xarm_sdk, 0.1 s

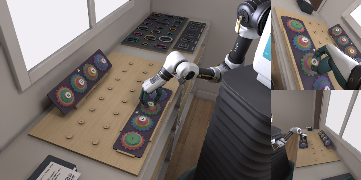R 368 -275 45, 3 0 -100, 100 -9 3, 21, tips 14 26 124, 23 62 125, 6 61 124, -10 43 56, -22 42 51. Base. Camera 762 460 756, -32 -73 -61, -92 38 2
arm.set_servo_cartesian([368.5, -274.6, 45.4, 178.4, -0.2, 84.7])
arm.set_gripper_position(184)
arm.move_thumb(14.1, 25.7, 124.4)
arm.move_index(23.5, 61.7, 124.8)
arm.move_middle(6.3, 61.2, 124.4)
arm.move_ring(-9.9, 42.8, 55.7)
arm.move_little(-21.7, 41.6, 51.2)
base.move(0.0, 0.0, 0.0)

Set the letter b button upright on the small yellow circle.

arm.set_servo_cartesian([367.9, -274.8, 42.7, 178.6, -0.2, 84.7])
arm.move_thumb(14.1, 24.1, 124.4)
arm.move_index(23.5, 62.2, 124.8)
arm.move_middle(6.3, 61.7, 124.4)
arm.move_ring(-10.0, 42.6, 55.6)
arm.move_little(-21.1, 40.7, 52.0)
base.move(0.1, -0.1, 0.0)
